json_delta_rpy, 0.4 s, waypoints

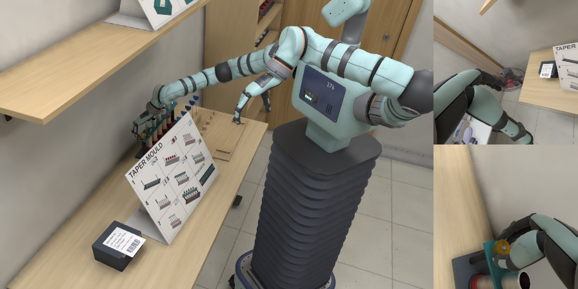R 532 -479 125, -1 1 -100, 97 -23 -1, 20, tips 12 23 104, 20 56 105, 5 57 105. L 439 113 552, 0 0 -100, -100 0 0, 81, tips 13 10 103, 18 -89 104, 3 -90 105. Base. Camera 949 743 1067, -43 -67 -61, -86 51 5

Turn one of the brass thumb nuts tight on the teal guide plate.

{"right": {"position": {"x": 1.4, "y": 0.0, "z": 0.1}, "rotation": {"roll": -0.1, "pitch": -0.5, "yaw": -52.5}, "grip": 0.07, "thumb": {"thumb_x": 2.9, "thumb_y": 19.3, "thumb_z": -6.5}, "index": {"index_x": -1.8, "index_y": -9.2, "index_z": -2.6}, "middle": {"middle_x": -0.5, "middle_y": -10.7, "middle_z": -3.7}}, "left": {"position": {"x": 0.8, "y": 0.2, "z": -0.3}, "rotation": {"roll": -0.2, "pitch": -0.1, "yaw": -0.1}}, "base": {"forward": -0.2, "left": -0.2, "turn_left": 0.0}}
